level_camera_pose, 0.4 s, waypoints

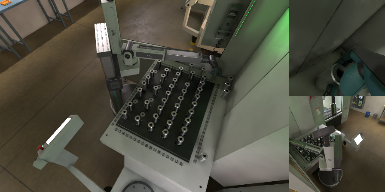R 747 1157 1063, 0 100 0, 99 0 -13, 41, tips 15 18 122, 24 74 123, 6 73 123, -8 29 69, -16 30 60. Base. Camera 1216, 0 83 56, 100 0 0
R687789516500600500599500487041t500500500i500500500m500500500r500500500l500500500 B500500500

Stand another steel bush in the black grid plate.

R687778516500600500599500487026t503532489i498481496m500483494r500500496l500501498
